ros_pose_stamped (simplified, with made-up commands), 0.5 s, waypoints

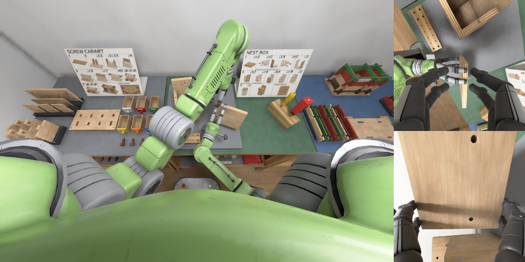R 491 -126 154, 91 -40 -7, -6 2 -100, 126, tips 18 -83 141, 18 82 141, -18 82 141, -18 -83 141. L 491 -101 301, 0 1 -100, 91 -41 -1, 39, tips 18 28 146, 18 -28 146, -18 -28 147, -18 28 147. Base. Head 0 65. Camera 94 -1 785, 42 0 -91, 0 -100 0
right_pose: {position: {x: 0.4909, y: -0.1259, z: 0.1543}, orientation: {x: -0.401, y: 0.611, z: -0.572, w: 0.372}}
right_gripper: {position: 0.1261}
right_thumb: {thumb_x: 0.0181, thumb_y: -0.0826, thumb_z: 0.1412}
right_index: {index_x: 0.0184, index_y: 0.0825, index_z: 0.1409}
right_middle: {middle_x: -0.0184, middle_y: 0.0824, middle_z: 0.1407}
right_ring: {ring_x: -0.0184, ring_y: -0.0827, ring_z: 0.1406}
left_pose: {position: {x: 0.4913, y: -0.1011, z: 0.3007}, orientation: {x: -0.841, y: -0.542, z: -0.002, w: 0.006}}
left_gripper: {position: 0.0394}
left_thumb: {thumb_x: 0.0179, thumb_y: 0.0276, thumb_z: 0.1464}
left_index: {index_x: 0.0184, index_y: -0.0279, index_z: 0.1464}
left_middle: {middle_x: -0.0184, middle_y: -0.0282, middle_z: 0.1468}
left_ring: {ring_x: -0.0184, ring_y: 0.0280, ring_z: 0.1467}
base: {forward: 0.0000, left: 0.0000, turn_left: 0.000}
head: {pan: -0.001, tilt: 1.135}

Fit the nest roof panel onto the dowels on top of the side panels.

right_pose: {position: {x: 0.4876, y: -0.1250, z: 0.1567}, orientation: {x: -0.383, y: 0.594, z: -0.596, w: 0.380}}
right_thumb: {thumb_x: 0.0181, thumb_y: -0.0546, thumb_z: 0.1492}
right_index: {index_x: 0.0184, index_y: 0.0331, index_z: 0.1501}
right_middle: {middle_x: -0.0184, middle_y: 0.0325, middle_z: 0.1497}
right_ring: {ring_x: -0.0184, ring_y: -0.0345, ring_z: 0.1504}
left_pose: {position: {x: 0.4614, y: -0.1868, z: 0.2755}, orientation: {x: -0.840, y: -0.542, z: 0.000, w: 0.002}}
left_gripper: {position: 0.0397}
left_thumb: {thumb_x: 0.0179, thumb_y: 0.0277, thumb_z: 0.1463}
left_index: {index_x: 0.0184, index_y: -0.0275, index_z: 0.1463}
left_middle: {middle_x: -0.0184, middle_y: -0.0283, middle_z: 0.1467}
left_ring: {ring_x: -0.0184, ring_y: 0.0281, ring_z: 0.1466}
base: {forward: 0.0002, left: 0.0002, turn_left: 0.001}
